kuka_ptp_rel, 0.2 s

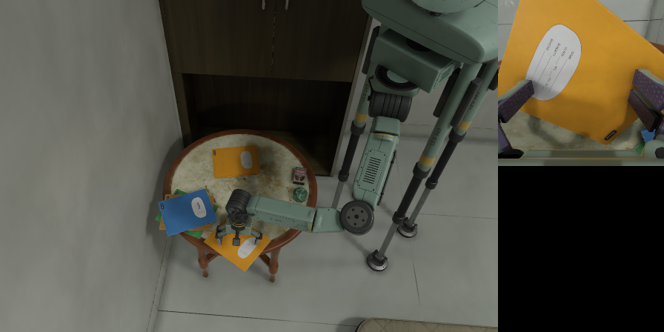R joints -33 61 100 92 119 82 -104, 694 -168 524, 1 -1 -100, 64 -77 1, 120. Torso joints 592. Base. Camera 1202 411 1933, -43 -45 -79, -72 69 0

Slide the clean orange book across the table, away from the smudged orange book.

PTP_REL {A1 0.17, A2 0.03, A3 -0.09, A4 -0.28, A5 -0.19, A6 0.20, A7 -0.08}
